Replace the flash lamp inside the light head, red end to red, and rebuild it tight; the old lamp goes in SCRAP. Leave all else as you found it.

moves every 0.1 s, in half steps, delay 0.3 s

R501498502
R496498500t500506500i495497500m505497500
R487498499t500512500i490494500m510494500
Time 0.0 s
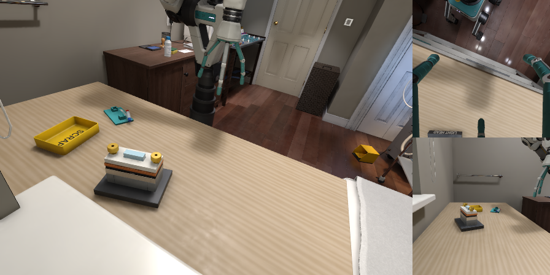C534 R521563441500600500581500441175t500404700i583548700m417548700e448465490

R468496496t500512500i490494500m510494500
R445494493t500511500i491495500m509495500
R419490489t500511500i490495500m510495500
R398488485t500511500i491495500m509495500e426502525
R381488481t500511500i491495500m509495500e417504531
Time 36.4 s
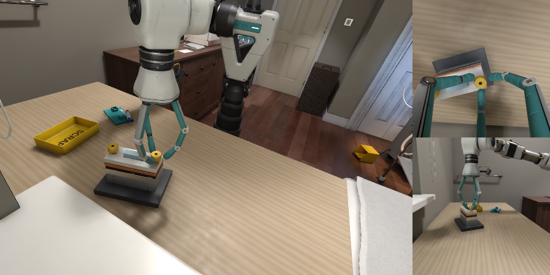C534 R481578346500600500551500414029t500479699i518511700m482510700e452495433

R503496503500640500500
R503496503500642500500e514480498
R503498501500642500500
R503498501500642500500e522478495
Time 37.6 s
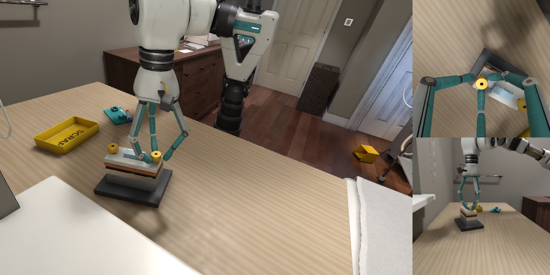C534 R481578346500600500403500523029t500479699i518511700m482510700e459483433

R503498501500538500500t500504500
R503498501500516500500t500501500i496499499m503498499
R503498501501496502500t500507497i486493495m512492495
R503498503501470502500t500513494i479488491m521487491
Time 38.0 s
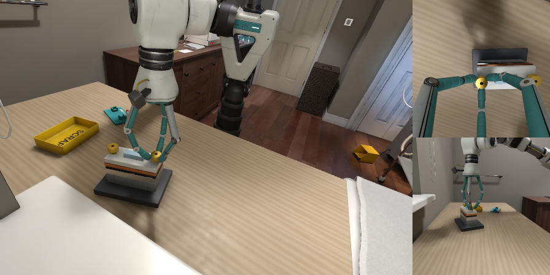C534 R481578346501600500425501567022t500483700i516509700m485510700e462479433

R503498503500446500500t500516494i477487491m523486491
R503496503500414500500i477488491
R503496503500388500500i477487491m523488491e478530499
R503496501500372500500t500516494i477486490m524488490
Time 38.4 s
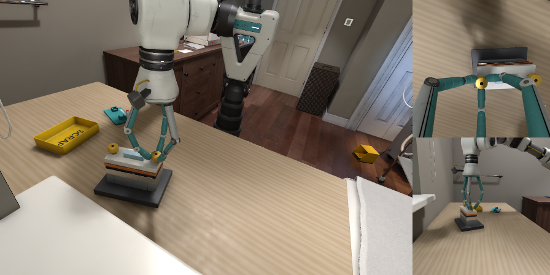C534 R481578346500600500423500563019t500485698i514508699m486508699e462480433

R503496501498364501500e478528499
R503496501497362499500m525488489
R503496501500360500500t500517494i476485489m526487489e484530498
R503496501500360500500
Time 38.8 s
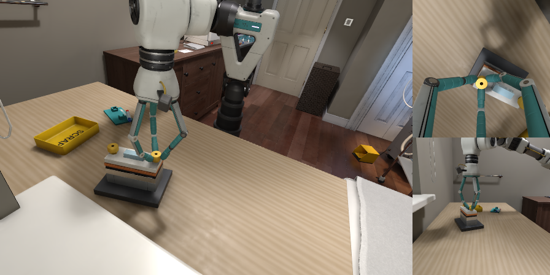C534 R481578346500600500400500508018t500485698i514508699m486508699e459483433

R503496501500360500500e488530497
R503496501500360500500
R503496501500358500500e488528498
R503496501500358500500
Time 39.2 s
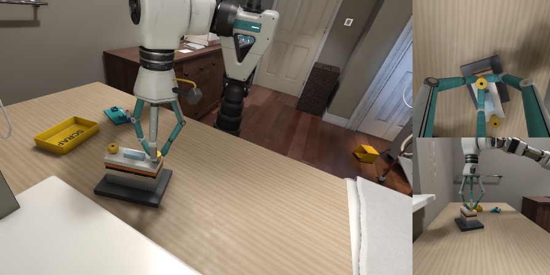C534 R481578346500600500423500436018t500485698i513508699m486508699e456487433

R503496501500358500500e492526497
R503496501500360500500m527488489
R503496501500360500500e493524499
R504496500500360500500
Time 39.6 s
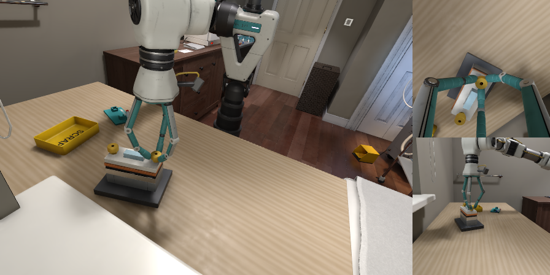C534 R481578346500600500490500400018t500485698i513508699m486508699e453491433

R504496500500360500500e497522497
R504496500500360500500
R504496500500358500500e498520496
R504496500500358500500
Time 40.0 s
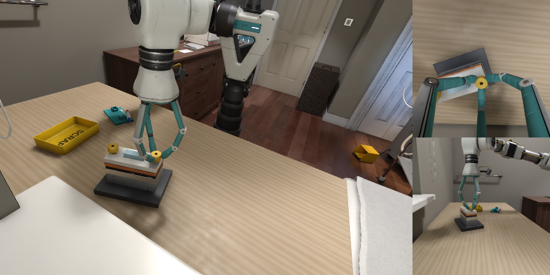C534 R481578346500600500563500422018t500485698i514507699m487508699e451495433

R504496500500358500500e499518498
R505496502500360500500
R505496502498360501500e496516500
R505496502498360501500
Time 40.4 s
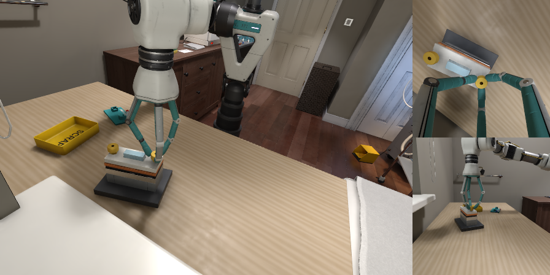C534 R481578346500600500599500489018t500485698i514507699m487508699e450498433

R503496503500364500500e499514498
R503496503500386500500
R503496501500416500500
R503494501500450500500
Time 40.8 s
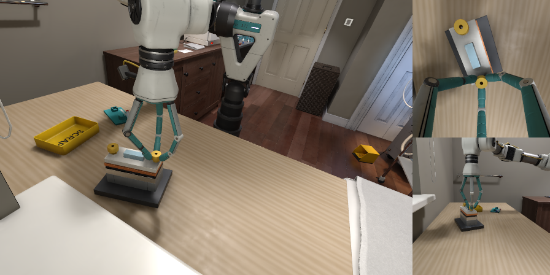C534 R481578346500600500579500561018t500485698i514507699m487509699e449500433

R503492501i474488489m524486489
hold
hold
hold
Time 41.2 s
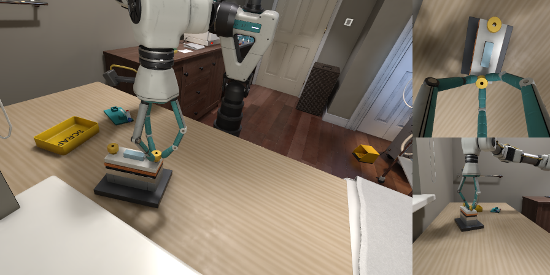C534 R481578346500600500544500590018t500485698i515506699m488510699e449502433

hold
R503488501
R503478503
R503464503
R508454503500502500500
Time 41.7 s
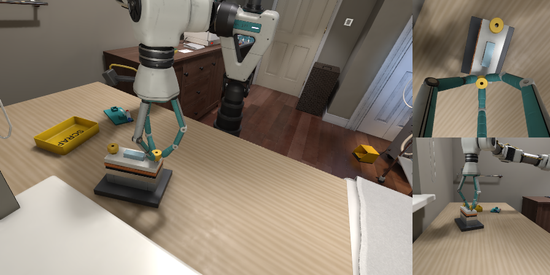C534 R481577346500600500542500591018t500485698i515507699m487509699e449501433

R523460503500516500500i473488489m524486489
R541476504500536500500e518482492
R554496505500566500500e520486491
R560512507500590500500e521490489
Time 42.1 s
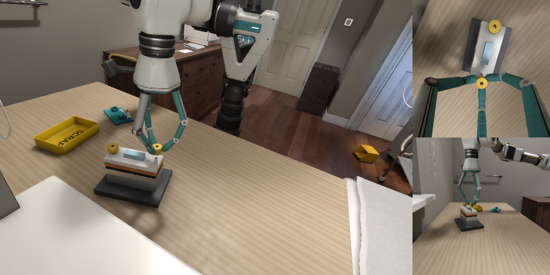C534 R482572346501600500543500590018t500485698i515507699m487509699e450500433

R560522507500608500500e522498486
R558530508500618500500e523502484
R555534507500624500500e522502486
R555538507502626499500e524506485
